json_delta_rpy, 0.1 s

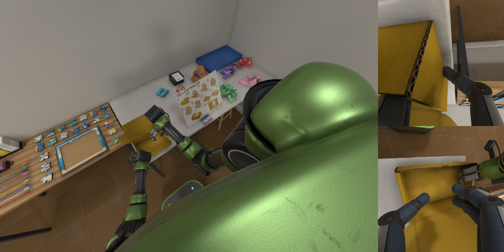R 502 -93 161, 1 42 -91, -7 90 42, 36, tips 0 -27 145, 12 26 146, -12 26 147. L 537 76 25, 49 -16 -85, 25 97 -4, 4, tips 0 10 144, 12 -14 146, -12 -9 144. Base. Camera 87 -41 925, 40 -30 -86, -59 -80 0

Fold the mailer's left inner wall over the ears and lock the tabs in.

{"right": {"position": {"x": 0.0, "y": 0.4, "z": 0.0}}, "left": {"position": {"x": 2.8, "y": 0.2, "z": 0.0}, "grip": 0.00}}
